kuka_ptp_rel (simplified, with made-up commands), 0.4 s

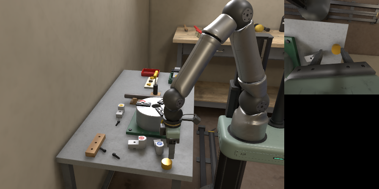R joints 67 17 12 128 -6 36 30, 255 -320 66, 0 0 -100, 98 18 0, 60. Torso joints 418. Base. Camera 1021 -273 677, -88 -18 -44, -20 98 0

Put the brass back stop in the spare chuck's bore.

PTP_REL {A1 -2.11, A2 2.51, A3 -0.27, A4 -3.45, A5 -0.51, A6 1.00, A7 2.04}
